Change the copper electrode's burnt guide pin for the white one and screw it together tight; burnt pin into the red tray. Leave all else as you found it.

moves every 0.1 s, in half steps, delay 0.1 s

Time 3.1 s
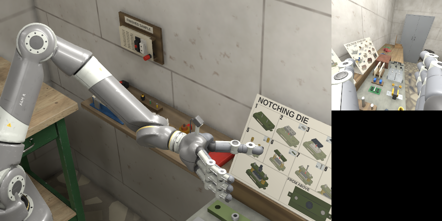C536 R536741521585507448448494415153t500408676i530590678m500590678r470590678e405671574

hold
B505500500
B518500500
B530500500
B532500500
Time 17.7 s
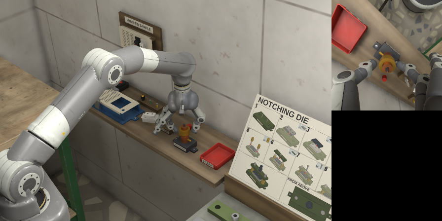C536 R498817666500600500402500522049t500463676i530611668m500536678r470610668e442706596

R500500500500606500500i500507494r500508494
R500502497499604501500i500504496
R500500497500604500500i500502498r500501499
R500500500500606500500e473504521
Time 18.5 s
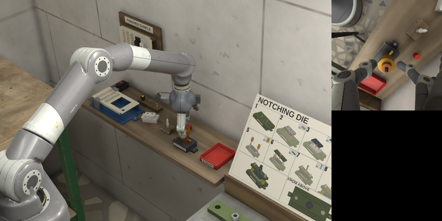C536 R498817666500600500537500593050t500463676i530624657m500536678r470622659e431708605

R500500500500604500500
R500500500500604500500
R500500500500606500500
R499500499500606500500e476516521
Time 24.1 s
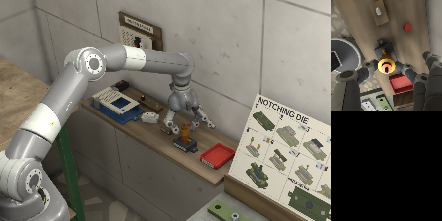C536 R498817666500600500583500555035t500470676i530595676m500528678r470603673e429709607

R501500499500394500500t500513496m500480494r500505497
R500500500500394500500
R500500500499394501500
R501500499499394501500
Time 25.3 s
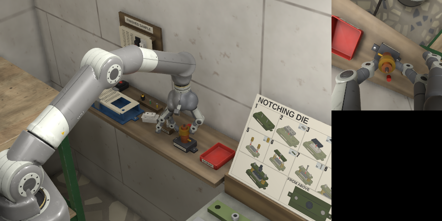C536 R498816666500600500401500510036t500470676i530595676m500529678r470608670e443706594

R500500497499440499500t500499500m500501500
Rt500498500m500502500
R500498500500504500500t500497500m500503500
R499498501500530500500t500496500m500504500
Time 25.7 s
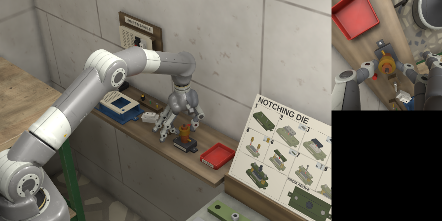C536 R498817665500600500403500474039t500469676i530595676m500531678r470608670e445706593

R499500501500552500500t500495500i500514493m500504500r500508494
R499500501500576500500i500520489r500511492e481498515
R501498499500596500500t500497500i500522486r500508494
R500498500500604500500i500515489
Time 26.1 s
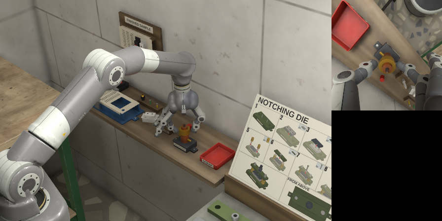C536 R498816666500600500402500522049t500464676i530610668m500535678r470614666e441706596

R500500500500606500500i500510492r500505496
R500500500500606500500i500506495
R500498500500606500500r500505496
R499498499500606500500i500502498r500505495e473502521
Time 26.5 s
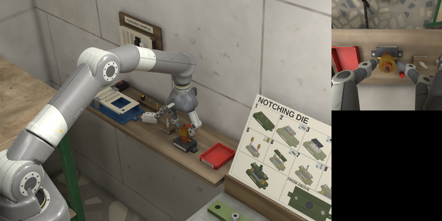C536 R498816666500600500449500586050t500463676i530623658m500535678r470619662e437706600

R499500499500604500500r500505495
R499500501500604500500
R500498500500606500500r500503497
R501498499500604500500
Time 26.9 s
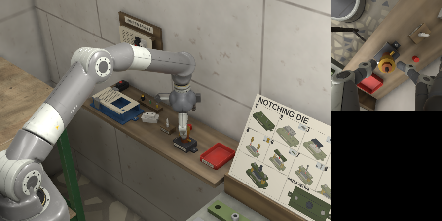C536 R498816666500600500527500596050t500463676i530624657m500535678r470620661e432707604

R500500497500604500500r500503497
R500500500500606500500r500503497
R500500500500604500500r500503497
R500500500500604500500e474516522
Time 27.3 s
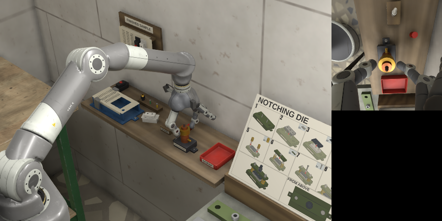C536 R498816666500600500589500547050t500463676i530625657m500535678r470617664e428709608

R499500499500606500500
R499500501500606500500
R500498500500604500500
R501500499500604500500r500506495
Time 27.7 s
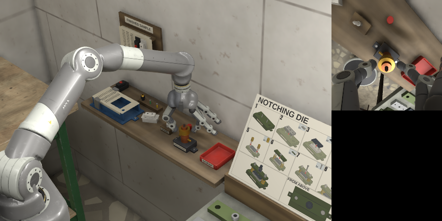C536 R498816666500600500595500468050t500462676i530625657m500535678r470616665e422713612

R500500500500604500500
R500500500500606500500
R500498500500606500500r500505496
R501498499500604500500r500505496e479528518
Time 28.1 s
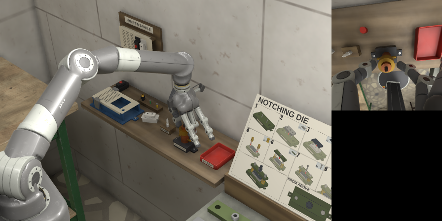C536 R498816666500600500542500409050t500462676i530625657m500535678r470618663e419717615

R500500500500604500500r500505496
R499500501500606500500r500504496
R500500500500606500500
R500500497499606501500r500503497
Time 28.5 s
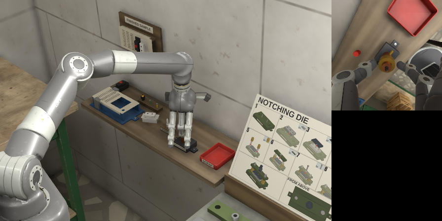C536 R498815666500600500463500407050t500462676i530625657m500535678r470622659e414723619

R500500500500604500500
R500500500500604500500r500505496
R500500500500602500500t500504500m500496500r500503497
R501500499500584500500t500505500m500495500e491528508
